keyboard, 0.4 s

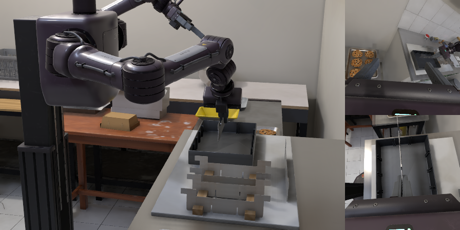R 161 441 1432, 12 84 53, 98 -1 -21, 1. L 91 230 1926, 64 50 -58, -45 -38 -81, 110. Base. Camera 554, 0 29 96, 100 0 0

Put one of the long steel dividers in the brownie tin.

R> a19 f16 w10 k1 x1
